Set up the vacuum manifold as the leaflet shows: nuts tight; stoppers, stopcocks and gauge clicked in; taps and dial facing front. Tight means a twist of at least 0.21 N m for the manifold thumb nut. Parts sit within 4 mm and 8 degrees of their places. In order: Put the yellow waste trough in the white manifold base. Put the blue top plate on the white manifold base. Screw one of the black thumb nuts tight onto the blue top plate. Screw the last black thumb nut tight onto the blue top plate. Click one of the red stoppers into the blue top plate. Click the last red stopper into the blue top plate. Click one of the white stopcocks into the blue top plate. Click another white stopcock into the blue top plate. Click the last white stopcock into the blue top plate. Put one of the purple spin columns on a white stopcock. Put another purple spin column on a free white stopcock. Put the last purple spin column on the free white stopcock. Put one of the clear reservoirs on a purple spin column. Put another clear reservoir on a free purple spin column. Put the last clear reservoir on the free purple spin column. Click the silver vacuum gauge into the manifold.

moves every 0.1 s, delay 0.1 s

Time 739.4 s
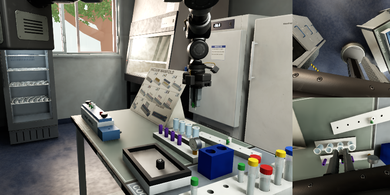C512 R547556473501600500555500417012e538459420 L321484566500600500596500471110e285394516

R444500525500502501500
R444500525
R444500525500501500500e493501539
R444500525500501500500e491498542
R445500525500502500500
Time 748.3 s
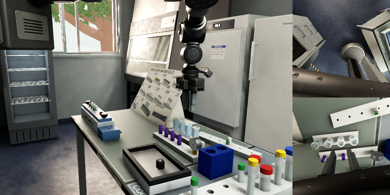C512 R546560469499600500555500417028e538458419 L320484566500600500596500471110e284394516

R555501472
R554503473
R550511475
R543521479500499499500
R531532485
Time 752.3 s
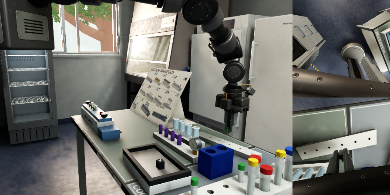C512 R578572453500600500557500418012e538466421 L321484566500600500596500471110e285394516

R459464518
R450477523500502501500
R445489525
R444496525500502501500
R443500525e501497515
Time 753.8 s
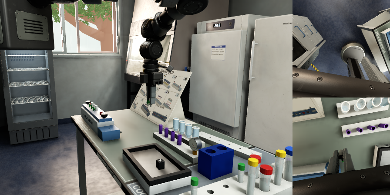C512 R503556487500600500551500414012e534459443 L321484566500600500596500471110e285394516

R444500525500502500500
R443500526e469502557
R443499526500501500500
R444499525500501501500
R443500525500502501500
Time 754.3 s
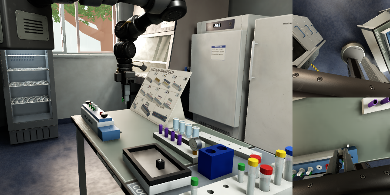C512 R476556499500600500549500413012e521461470 L321483566500600500596500471110e284394516

R444501525
R447504523500501500500e454505542
R456515519500501500500
R467526514
R481528508
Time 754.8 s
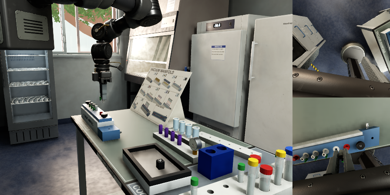C512 R449559511500600499547499412012e501464491 L320484566500600500596500471110e285394516

R493523503
R500513501
hold
R500500500
hold
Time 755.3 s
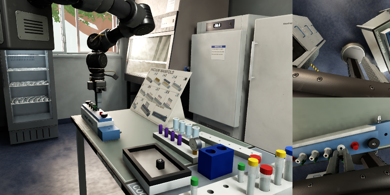C512 R445568513500600500546500411012e495472494 L321483566500600500596500471110e284394516

hold
hold
hold
R501500499
hold
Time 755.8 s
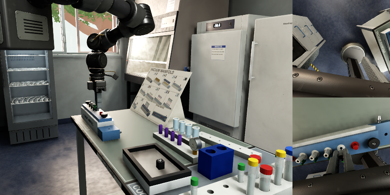C512 R445568513500600500546500411012e495472494 L321484566500600500596500471110e284394516

hold
hold
R500503500500497500500
R500506500500494500500
R500505500500494500500
hold
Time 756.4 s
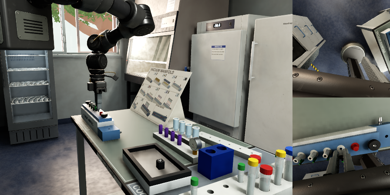C512 R445569513500600500551500414012e495472494 L320484566500600500596500471110e284394516

hold
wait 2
R500501500
R500504500
R500506500
R500507500
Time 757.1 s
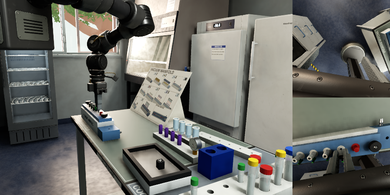C512 R445570513500600500552500415012e495473494 L320484566500600500596500471110e284394516

R500507500
R500507499
R500506499
R500505499
hold
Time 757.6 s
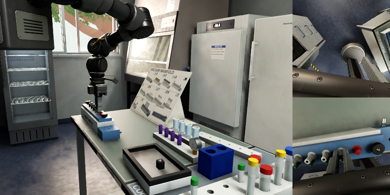C512 R445573513500600500552500415012e495475494 L320484566500600500596500471110e284394516

hold
hold
R500502499
R500499499
hold
hold
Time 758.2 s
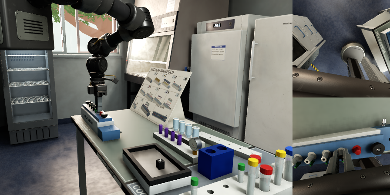C512 R445573513500600500552500415012e495475494 L320484566500600500596500471110e284394516

hold
R500500499
R500501499
hold
R500501499500500500515
R500501499500500500514
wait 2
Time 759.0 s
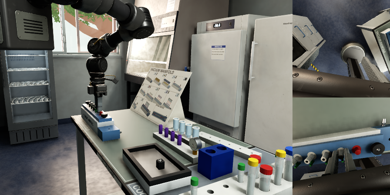C512 R445573513500600500552500415023e495475494 L320484566500600500596500471110e284394516

R500498501
R500488501
R502477499
R513469494
R526469488500501500504e525473486
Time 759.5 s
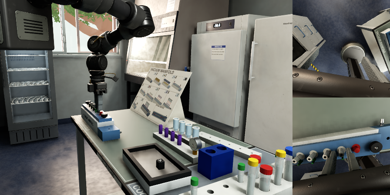C512 R445569513500600500552500415026e496472494 L320484566500600500596500471110e284394516

R540478482
R549491478500502500500
R554499476
R554500476499501500500
R553500476499501500500
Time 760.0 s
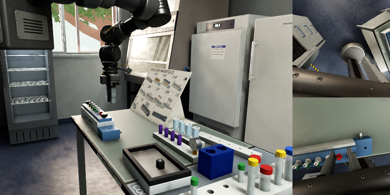C512 R464560504500600501550501413030e513464480 L320484566500600500596500471110e284394516

R553500476e534495452
R553500476500502500500e531494450
R554500475500502500504e527492450
R554501475
R553501477500501499500
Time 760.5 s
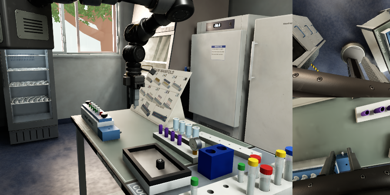C512 R490560492499600500548500412030e529462456 L320484566500600500596500471110e284394516

R550508478500501499500
R544516480
R533527485500501500500
R522533491
R511531495500501500503
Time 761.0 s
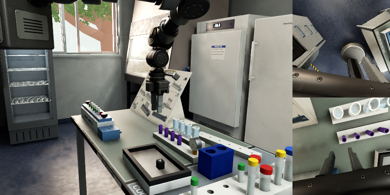C512 R513566482500600500547500412034e536463437 L321483566500600500596500471110e284394516

R504522498
R500511500
R500504500500500499495
hold
hold
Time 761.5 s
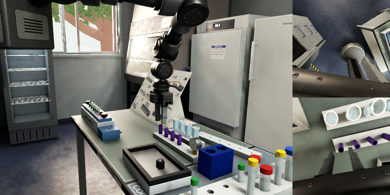C512 R516576481500600500546500411037e535468438 L321484566500600500596500471110e284394516

hold
hold
hold
hold
R500506500
R500511501
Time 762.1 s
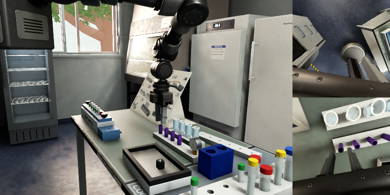C512 R516576481500600500546499411032e535468438 L321484566500600500596500471110e284394516

R501513501
R501511501
R500507500
hold
hold
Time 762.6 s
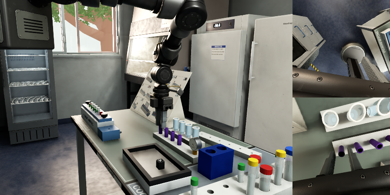C512 R516581482500600499546499411032e534471440 L321484566500600500596500471110e284394516

R500499500501500500476
hold
hold
hold
hold
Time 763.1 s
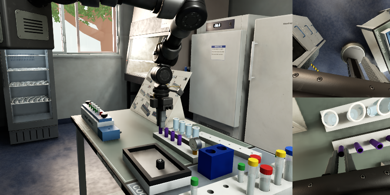C512 R516581482500600500546500411015e535471439 L321484566500600500596500471110e284394516

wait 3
R500488500e502490499
R499473500
R497456501
R493447503
R484446510
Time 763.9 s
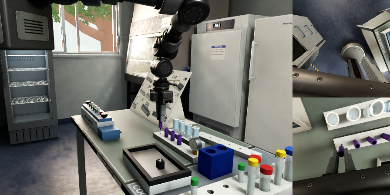C512 R516572482500600501546501411015e536465437 L321484566500600500596500471110e284394516

R474451518
R463465526
R454477531e486487547
R449488534499501500500e480492556
R448495534e476496557
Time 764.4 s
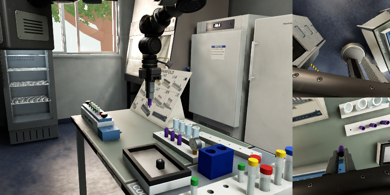C512 R502551491500600501546500411015e534457446 L321483566500600500596500471110e284394516

R448499534e473502555
R448499534e469501554
R449499534500501501500e466501550
R449499534e463499548
R448499534e460503545
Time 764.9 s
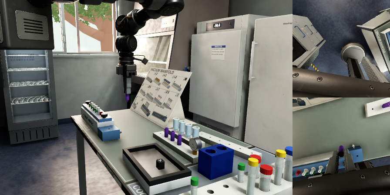C512 R477550508500600500545500411015e519456473 L321483566500600500596500471110e284394516

R448498534e457501542
R448499534e453494541
R449499534501501500500e448490538
R450499534
R450500533
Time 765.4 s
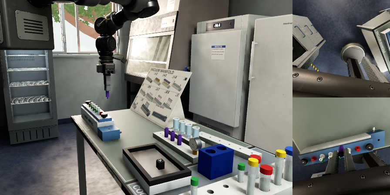C512 R451549525500600500544500410015e497454495 L321483566500600500596500471110e284394516

R453504531
R459509527
R474514517
R488516508
R498512502
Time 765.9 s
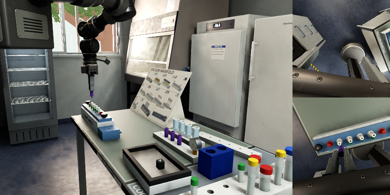C512 R430552539500600500544500410015e475458506 L320484566500600500596500471110e284394516

hold
hold
hold
hold
hold
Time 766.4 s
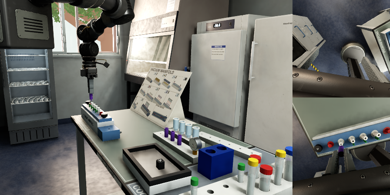C512 R430556539500600500544500410015e473460506 L321484566500600500596500471110e284394516

R502503500500501500509
R504506501
R503505501500500500509
R501502501500500500509
R500501500500500500509
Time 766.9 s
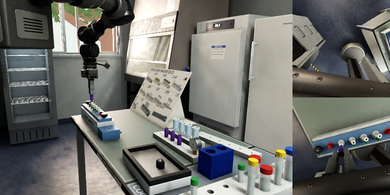C512 R431557540500600500543500410016e474461506 L321484566500600500596500471110e284394516

R500500499500500500509
R500500499500500500509
R500500500500500500509
R500500500
R500500500500500500509
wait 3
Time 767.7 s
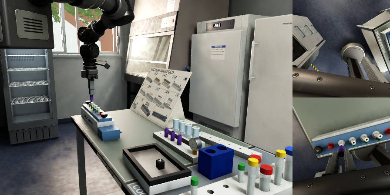C512 R431557540500600500543500410016e474461506 L320484566500600500596500471110e284394516

R501501500
R501503500
R500505499
R500506499
R500506500
R500505500500500500509
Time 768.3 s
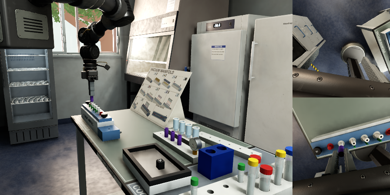C512 R431559539500600500543500410016e473462506 L320484566500600500596500471110e284394516

R500503500
hold
hold
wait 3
R500500500500500500514
hold
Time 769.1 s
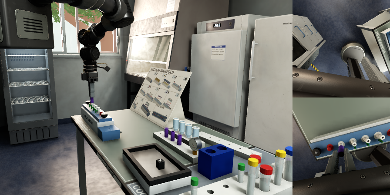C512 R431560540500600500543500410016e473464506 L320484566500600500596500471110e284394516

hold
hold
R501494499
R501483499
R510477493
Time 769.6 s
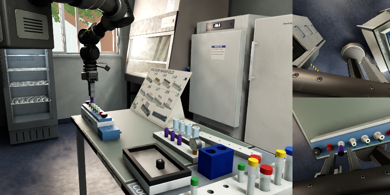C512 R431559539500600500543500410030e473463506 L320484566500600500596500471110e284394516

R524479482500499500500e530481490
R537488472
R545497467
R547503465499499500500
R547505465
